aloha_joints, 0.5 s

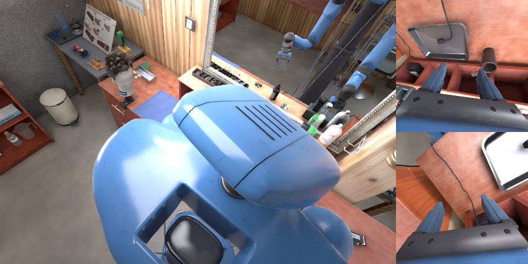R joints -4 24 80 0 -108 26, 563 -186 969, -7 -1 -100, 38 93 -3, 80. L joints 22 1 117 24 -101 -31, 485 283 1027, 39 -27 -88, 33 94 -14, 66. Torso joints 802. Base. Camera -183 -17 2095, 47 31 -83, 63 -78 7
[0.379, 0.024, 2.046, 0.411, -1.761, -0.538, 0.70, -0.063, 0.422, 1.396, -0.002, -1.885, 0.452, 0.85, 0.802, 0.000, 0.000, 0.000]

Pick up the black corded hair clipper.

[0.327, 0.106, 2.052, 0.939, -1.869, -0.771, 0.70, 0.223, 0.439, 1.355, -0.020, -1.888, 0.496, 0.85, 0.802, 0.000, 0.000, 0.000]
